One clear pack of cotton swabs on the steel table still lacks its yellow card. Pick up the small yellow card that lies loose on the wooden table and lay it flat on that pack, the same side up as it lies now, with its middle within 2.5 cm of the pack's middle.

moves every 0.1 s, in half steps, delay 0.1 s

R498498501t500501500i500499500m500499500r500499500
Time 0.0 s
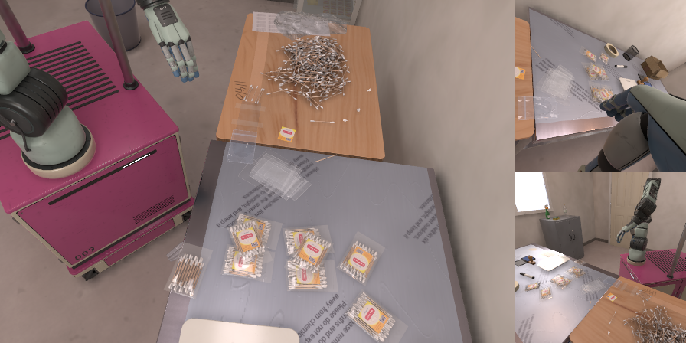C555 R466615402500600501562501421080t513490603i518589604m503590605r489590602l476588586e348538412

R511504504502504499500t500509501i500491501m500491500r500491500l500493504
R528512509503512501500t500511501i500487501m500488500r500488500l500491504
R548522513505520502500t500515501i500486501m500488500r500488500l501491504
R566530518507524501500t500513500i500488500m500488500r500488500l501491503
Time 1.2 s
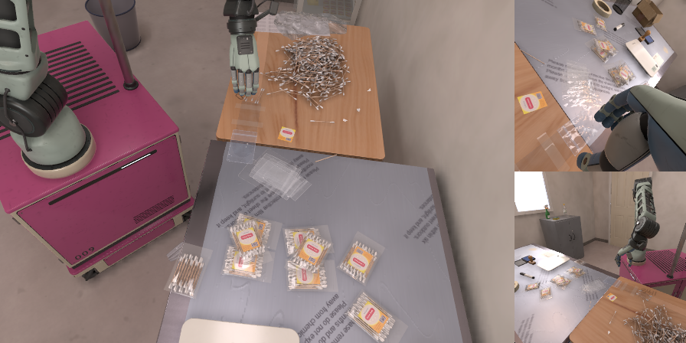C555 R505637413500599515514515402043t513512604i518568605m503569605r490569602l477570592e404542404

R573558519507530501500
R568560517507528501500
R556556516507524501500
R542546513507520501500
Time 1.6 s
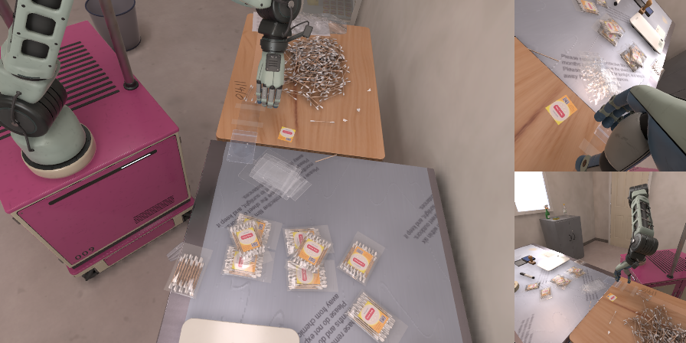C555 R521650418502598520492520402045t513511604i518568606m503569605r490569602l477570592e427552404

R526530508504514500500
hold
hold
hold
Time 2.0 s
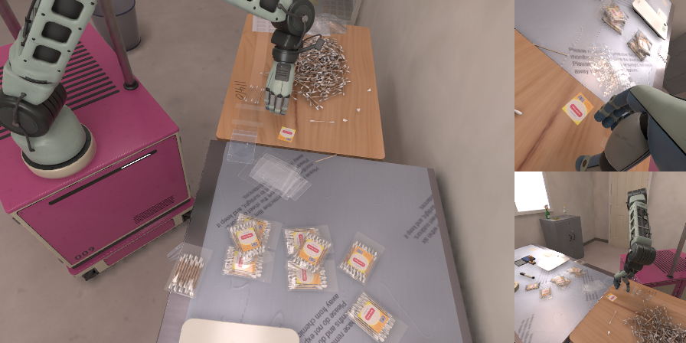C555 R526655419503597522483523404045t513511604i518568606m503569605r490569602l477570592e436558404

hold
hold
R496494502
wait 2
R498500501
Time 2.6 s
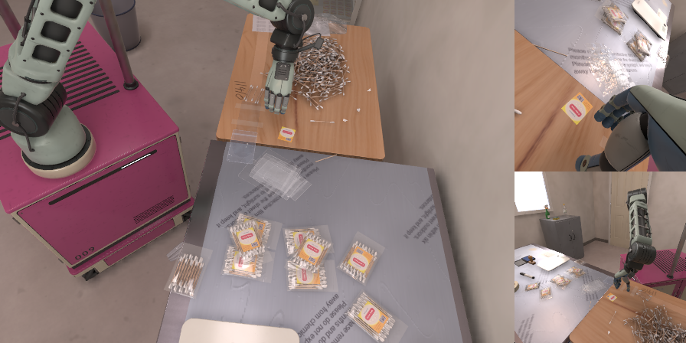C555 R525655419504597523484523404045t513511604i518568606m503569605r490569602l477570592e436558404

R506510504
R514524507497500499500
R522538509
R525548510498502501500
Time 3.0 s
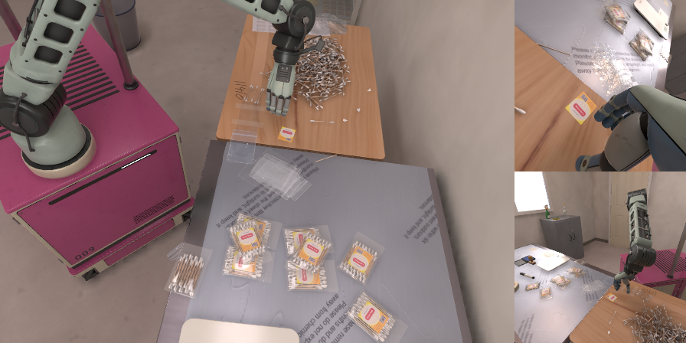C555 R528659420504598522484522404045t513511604i518568606m503569605r490569602l477570592e440561405

R522548509498502501500
R516542506497500499500
R509530505497500499500
R504522503
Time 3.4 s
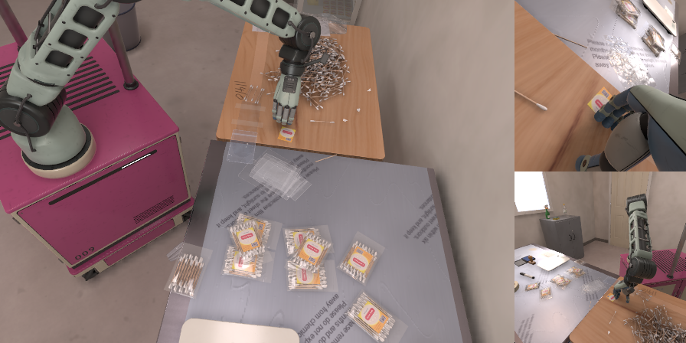C555 R532669422503598520483520404045t513511604i518568606m503569605r490569602l477570592e447567407

R499514503
hold
Ri501501500
hold
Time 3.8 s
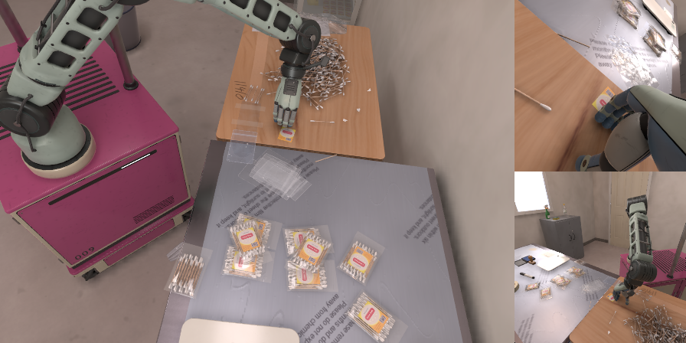C555 R532670421504598518483519403044t513511604i517568605m503568605r490569602l477570592e447567408

R498512501
R497506493504498500500i502501501
R495502485504496500500i502502501
R490502478503492501500m500502501
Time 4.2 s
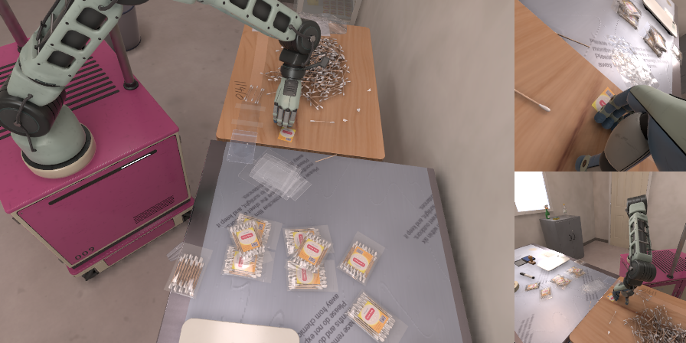C555 R532670421503598519483519403042t513511604i517565605m503567605r490569602l477570592e447567407

R485502474500486500500i501506501m500503501
R485502472500484500500i500507501
R485502472502486499500i500508500m500504501
R485502472502486499500
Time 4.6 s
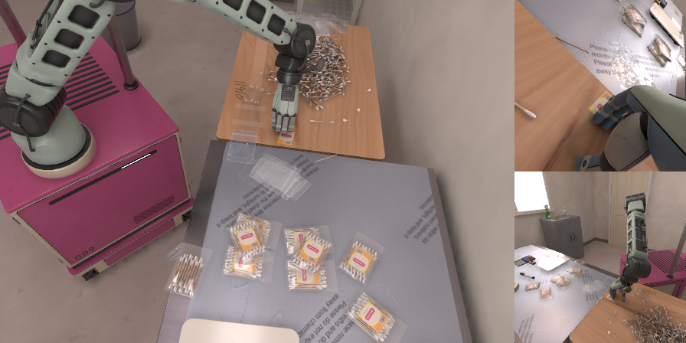C555 R530670415502598519494520402043t513511604i519565606m504567605r490569602l477570592e443563404

R486502476501486502500i500509500m500504501
R490500489501492502500i499508500
R495498503m500504500
R497492508m499504500
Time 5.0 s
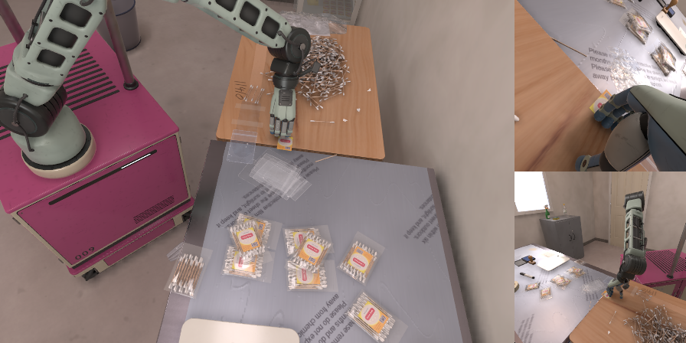C555 R528669412500598520500520402046t513511604i518570605m504569606r490569602l477570592e441562402

R497484504500500500500
R497482488496504500500i500498500m500499500
R499486474489508501500i500495500m500497500
R501494464485510501500i500495500
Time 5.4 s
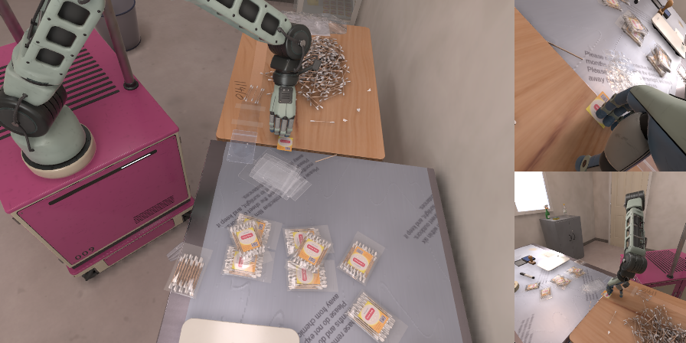C555 R528667411500598518498518402049t513510604i518573605m503571606r490569602l477570592e440561403

R503500459483512501500
R503506463485512501500
R501508473487510500500i500499500
R498506487491506500500
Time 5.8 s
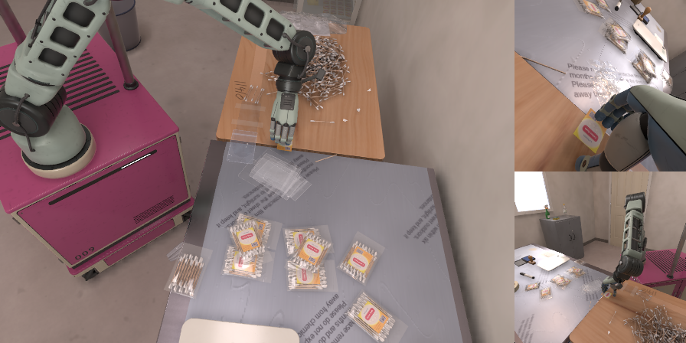C555 R529668402501600505489505401046t513510604i518569605m503569606r490569602l477570592e443564404

hold
hold
hold
R499500498500502500500
R500504496
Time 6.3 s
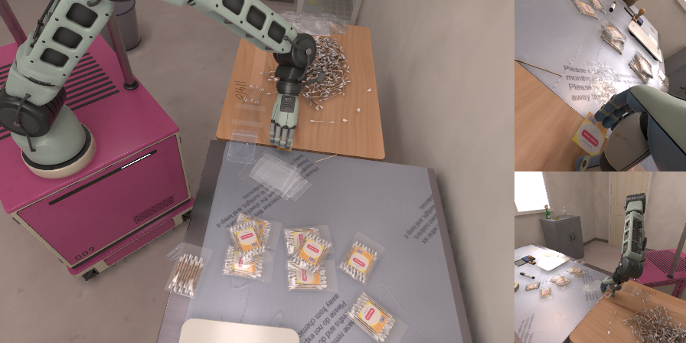C555 R529669401501600503488503401046t513510604i518569605m503569606r490569602l477570592e444564405

R498508496504502500500
R499508498508500498500t500501500r500498500l500499500
R499504498506500499500t500506500i500497500m500498500
R496500497504500498500t500503500m500496500r500497500l500496500
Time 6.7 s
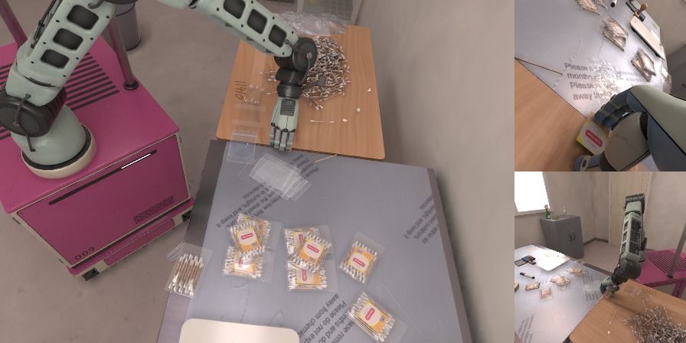C555 R529671400501600506487506401045t513510604i518569605m503569606r490569602l477570592e444565404

R496500495t500503500i500498500m500498500r500497500
R497498495502500499500t500507499i500496499m500497499r500495500l500495500
R497498495504500500500t500511498i500494499m500496499
R497498493t500507499i500495500r500495500l500495500
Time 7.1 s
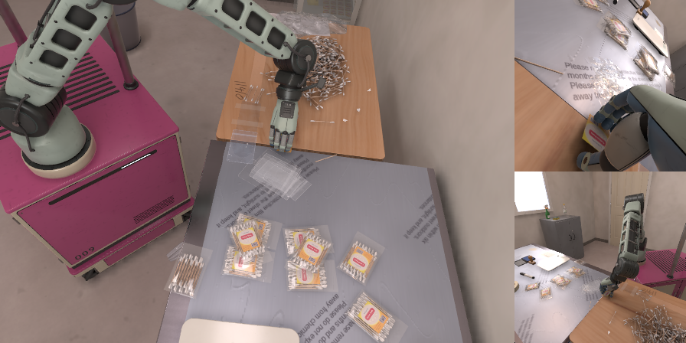C555 R529671399501600509487509401035t513517604i518564605m503566605r490564602l477565592e444564402

R498496492t500508499i500495500m500496500r500496500
R498496492t500507499i500495500m500496500r500495500l500495500
R497496493502500499500t500507499i500495499m500496500r500496500l500496500
R497496493t500505499i500495500m500496500r500496500l500496500
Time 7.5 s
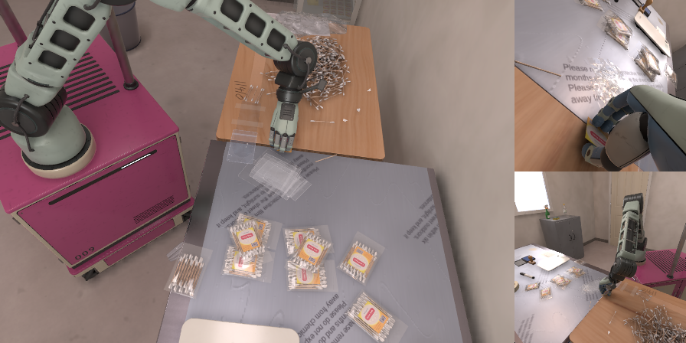C555 R529671398501599510487510401020t513527603i518558605m503560605r490559602l477560592e443564401

R497496493t500501500i500498500r500496500l500496500
R497496493t500501500i500498500m500497500
R497496493498500501500t500503500i500497500m500497500r500497500l500497500
R498496492496500500500t500505499i500496499m500497500r500497500
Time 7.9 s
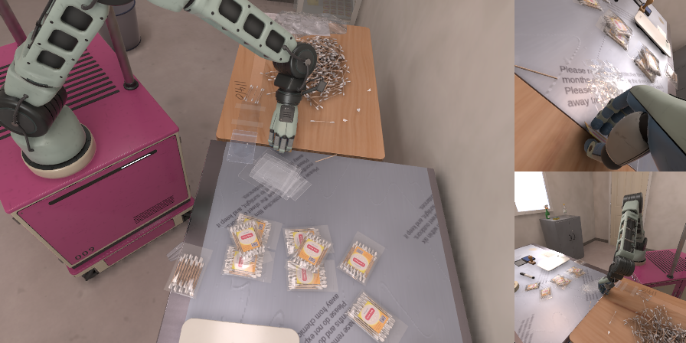C555 R529670396501599511487511401013t513529602i518554604m503557605r490554602l477556592e443563400

R498496492496500500500t499496502i500500501m500498501r500496500l500497500
R497496495496500500500t499497502i500498501m500496501r500495500l500495500
Rt499498502m500496500
R498498501t500502501i500496500m500495500
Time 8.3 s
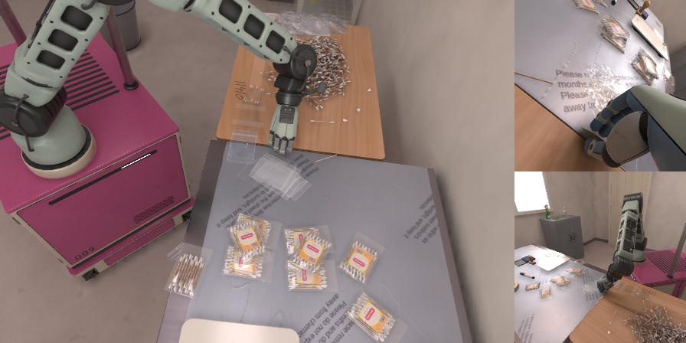C555 R529670394501600508487508401012t513529604i518553605m503554605r490550602l476553592e443563401

Rt500502500i500498500m500499500r500497500l500497500
Rt501506498i500496499m500498499r500497500l500497500
Rt500505500i500495500m500495500r500494500l500495500
Rt500503500l501496500
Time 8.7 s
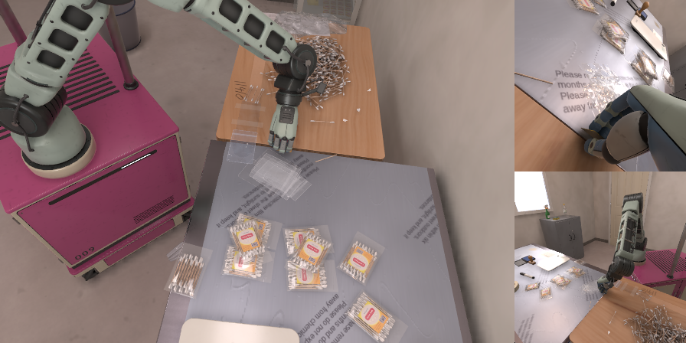C555 R529670394501600507487507401006t513531604i518549605m503550605r490546602l476548592e443564401

Ri500496500
Ri500496500m500497500l500498500
Rt500504499i500498499m500499499r500498500l500498500
Rt501509497i500496498m500499499l500498500
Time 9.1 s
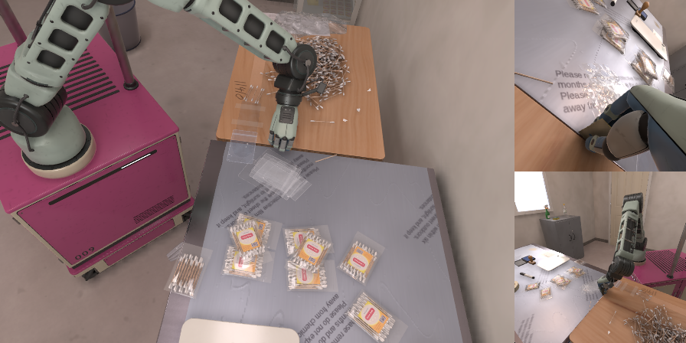C555 R529670394501600507487508401000t513533604i518545606m503545605r490542603l477544592e443564401

R498494501t501512495i500495497m500499498
R498482501t501511496r500498499e494496492
R498468501i499493497m500498499r501496498l500499500
R497458499
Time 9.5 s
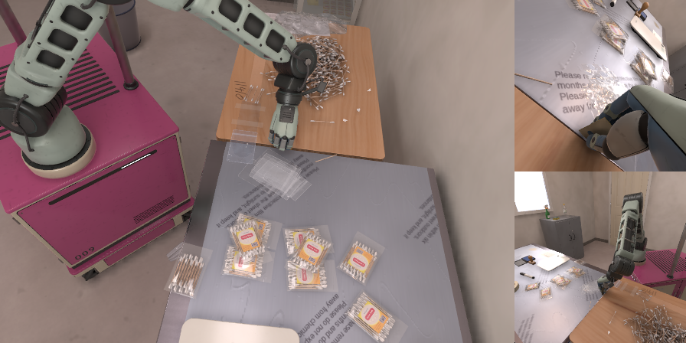C555 R529668394501600507487508401000t513536604i518545605m503544604r489542603l477542592e442563400

R496458500
R496472502r500498499
R498488501
hold
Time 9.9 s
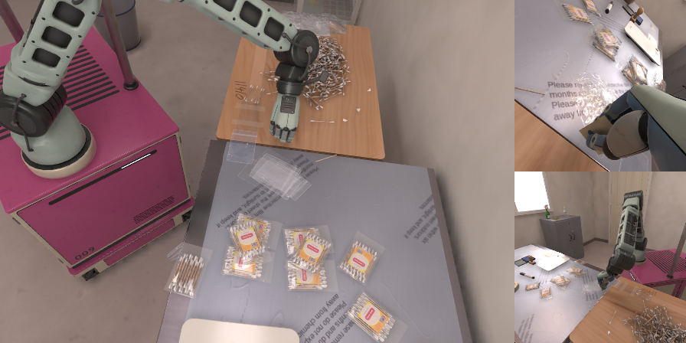C555 R528662394501600507487508401000t513536604i518545605m503543604r490540602l477542592e439561400

hold
R489486490498500501500
R479472474496502502500
R465462454494502501500
